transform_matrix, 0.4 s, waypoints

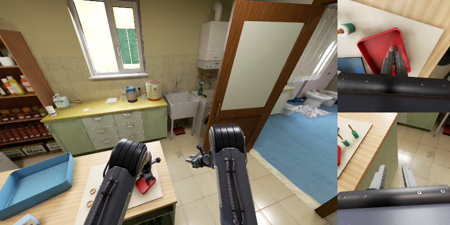R 561 -225 140, 64 43 -64, 56 -83 0, 34. L 495 68 58, 0 0 -100, -94 -34 0, 6. Base. Camera 63 -13 822, 85 -12 -51, -13 -99 0
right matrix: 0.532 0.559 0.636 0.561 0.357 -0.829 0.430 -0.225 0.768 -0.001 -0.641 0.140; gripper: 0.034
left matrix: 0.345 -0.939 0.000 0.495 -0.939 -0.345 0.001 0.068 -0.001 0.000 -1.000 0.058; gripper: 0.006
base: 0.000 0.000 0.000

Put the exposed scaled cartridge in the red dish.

right matrix: 0.532 0.559 0.636 0.561 0.358 -0.829 0.429 -0.225 0.767 0.000 -0.641 0.140
left matrix: 0.345 -0.939 0.000 0.495 -0.939 -0.345 0.001 0.068 -0.001 0.000 -1.000 0.060; gripper: 0.026
